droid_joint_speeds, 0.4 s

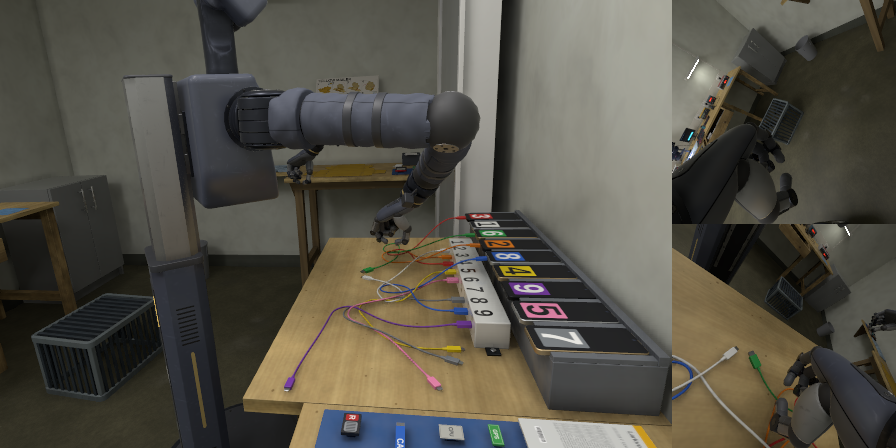R joints 88 52 -115 110 -61 46 91, 404 -142 68, 15 9 -98, -54 84 0, 8, tips 17 30 106, 18 64 108, 6 43 74, -10 40 66, -21 39 60. L joints 111 63 -129 111 -95 106 -29, 389 412 147, -19 -7 -98, 34 -94 0, 7, tips 18 -32 107, 18 -62 108, 7 -44 74, -10 -40 66, -21 -39 59. Torso joints 708. Base. Camera -198 -1008 432, 44 86 -28, 88 -47 -5

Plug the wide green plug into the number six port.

[0.12, 0.00, -0.37, 0.45, -1.18, -0.83, 1.81, 0.91, 0.000, 0.000, 0.000, 0.000, 0.000, 0.000, 0.000, 0.000, 0.000, 0.000, 0.000, 0.000, 0.000, 0.000, 0.000, 0.00, 0.00, 0.01, 0.00, 0.00, 0.01, 0.00, 0.93, 0.000, 0.000, 0.000, 0.000, 0.000, 0.000, 0.000, 0.000, 0.000, 0.000, 0.000, 0.000, 0.000, 0.000, 0.000, -0.003, 0.000, 0.000, 0.000]
